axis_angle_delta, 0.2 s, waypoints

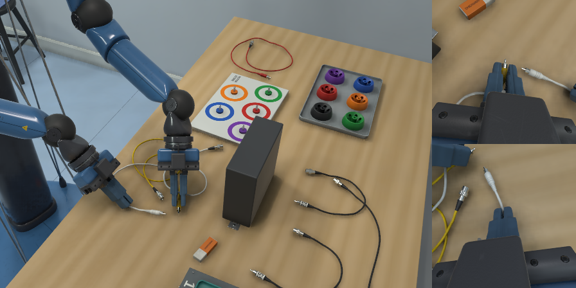R 485 12 20, 68 17 -71, 23 -97 0, 2. L 584 94 31, 45 -49 -75, -73 -68 1, 9. Base. Camera 1046 -364 846, -44 57 -70, 76 64 4

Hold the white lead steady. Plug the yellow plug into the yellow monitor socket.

right position: 0.0 0.0 0.0; rotation: 0.00 0.06 1.00 0.5; gripper: 0.1
left position: 1.9 2.6 0.4; rotation: 0.04 0.04 1.00 19.5; gripper: 0.5
base: 0.0 0.0 0.0
